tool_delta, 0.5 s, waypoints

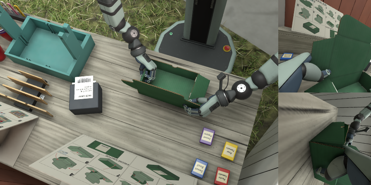R -82 1088 483, -24 74 -63, 91 -4 -40, 5, tips 11 23 104, 18 40 101, 4 41 100, -10 42 53. L 75 1018 347, -84 41 35, 40 4 92, 0, tips 14 -38 103, 20 -50 104, 5 -47 104, -8 -37 47. Base. Camera 1111, -10 93 36, 99 10 0

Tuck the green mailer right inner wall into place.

R499501500496503501495t507535483i500499499m500498499r501497499 L496500502500500499500t498485493i499508497m500505498r500500500 B500500500
